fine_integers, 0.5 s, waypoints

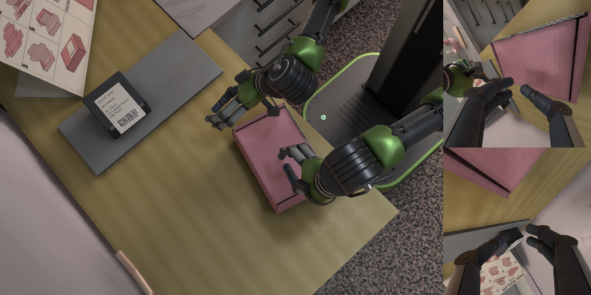R 589 -152 996, 75 -30 -58, 62 60 50, 29, tips 0 -24 145, 12 22 147, -12 22 147. L 550 46 1016, -2 -70 -71, 49 62 -62, 11, tips 0 14 145, 12 -14 146, -12 -14 146. Base. Camera 773 222 1996, -13 -29 -95, -76 65 -9
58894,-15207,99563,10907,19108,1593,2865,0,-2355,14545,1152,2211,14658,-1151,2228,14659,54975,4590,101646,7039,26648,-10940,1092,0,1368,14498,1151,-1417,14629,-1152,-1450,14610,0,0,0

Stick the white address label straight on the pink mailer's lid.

61593,-17811,99434,12810,16060,2681,2871,0,-2262,14503,1151,2197,14663,-1152,2185,14700,61106,3104,100087,8562,30309,-10171,0,0,411,14160,1151,-519,14406,-1152,-597,14387,22,-50,-2
